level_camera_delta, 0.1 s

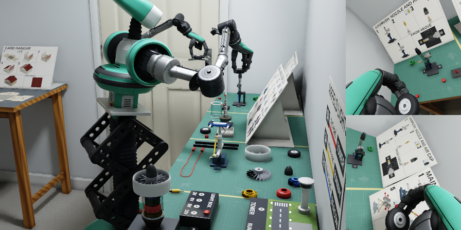R 298 353 1856, -1 100 -1, 80 1 60, 41, tips 16 18 124, 24 75 126, 6 73 125, -10 42 56, -22 41 51. L 132 350 2259, 0 100 0, -99 0 -12, 41, tips 14 -18 124, 24 -74 125, 7 -74 125, -10 -43 56, -22 -42 51. Base. Camera 617, -1 29 96, 100 2 0

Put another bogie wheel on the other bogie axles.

R499499500500500500485t501515497i499491499m500493498r500500500l501500500 L499500500500500500485t501486498i499506499m500509498r500500500l500500500 B469469455
